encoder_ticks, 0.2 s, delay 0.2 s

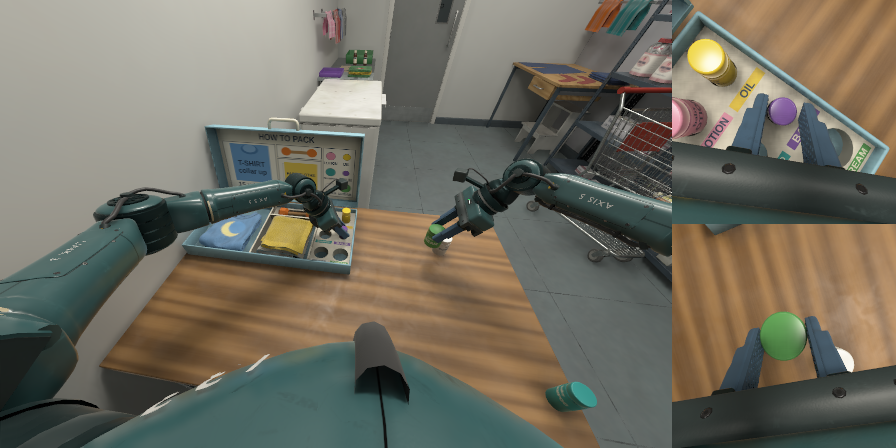R joints 79 48 -90 80 -68 63 -59, 540 -194 132, 5 52 -85, 99 -12 -1, 41. L joints 69 28 -86 73 -92 49 -27, 576 56 61, 21 -49 -85, -92 -39 -1, 31. Torso joints 423. Base. Head 8 45. Camera 110 11 553, 70 10 -71, 14 -99 0
2952,2594,1025,2961,1270,2766,1376,41,2838,2366,1065,2884,1003,2610,1740,31,423,0,0,2048,2139,2560

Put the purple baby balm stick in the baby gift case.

2953,2579,1022,2978,1258,2756,1400,37,2873,2389,1069,2927,999,2642,1771,31,423,0,0,2048,2141,2559
